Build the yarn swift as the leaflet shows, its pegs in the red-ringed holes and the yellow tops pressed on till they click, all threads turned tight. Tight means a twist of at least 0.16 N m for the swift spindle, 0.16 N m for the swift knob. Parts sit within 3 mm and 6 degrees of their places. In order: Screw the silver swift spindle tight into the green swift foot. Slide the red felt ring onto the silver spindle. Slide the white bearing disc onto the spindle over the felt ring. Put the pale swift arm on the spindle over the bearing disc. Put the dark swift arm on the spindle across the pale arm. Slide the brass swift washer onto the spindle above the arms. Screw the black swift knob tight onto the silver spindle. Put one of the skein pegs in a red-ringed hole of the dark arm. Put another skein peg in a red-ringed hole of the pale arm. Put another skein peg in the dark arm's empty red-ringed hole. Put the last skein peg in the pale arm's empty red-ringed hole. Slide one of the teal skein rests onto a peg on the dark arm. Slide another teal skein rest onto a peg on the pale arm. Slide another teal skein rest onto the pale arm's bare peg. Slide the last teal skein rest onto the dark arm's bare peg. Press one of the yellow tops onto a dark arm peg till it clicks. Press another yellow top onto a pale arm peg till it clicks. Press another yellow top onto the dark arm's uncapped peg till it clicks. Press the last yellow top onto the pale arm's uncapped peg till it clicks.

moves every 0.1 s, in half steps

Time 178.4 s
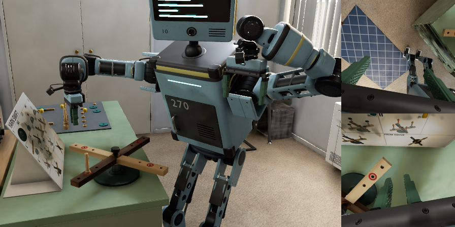C518 R402616578500600500451500587024e399569655 L556567500500600500423499564110e625548502

R458508602500498500500
R458508602500496500500
R458510602
R458508600502498498500
R458508600502496500500
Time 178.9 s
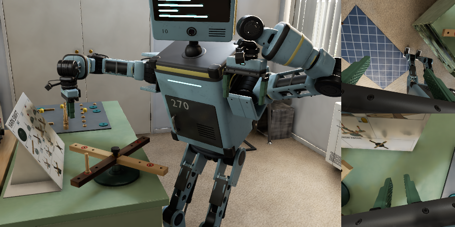C518 R391618606500600499449500586024e406572681 L556567500500600500423500564110e625548502

R458508600
R458508602500498500500
R458508602500498500500
R458508602502496500500
R458508602e540510551
